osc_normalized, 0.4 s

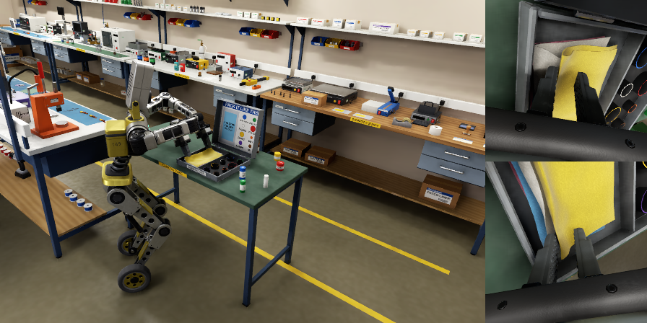R 344 26 57, 28 -42 -86, 48 -72 50, 20. L 505 134 55, 27 -41 -87, 48 -72 50, 22. Base. Camera 6 -1975 1019, 30 85 -44, 95 -31 5

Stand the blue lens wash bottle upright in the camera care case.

[-0.057, 0.090, 0.194, 0.000, 0.000, 0.000, 0.59, -0.059, 0.087, 0.193, 0.000, 0.000, 0.000, 0.55, 0.000, 0.000, 0.000]
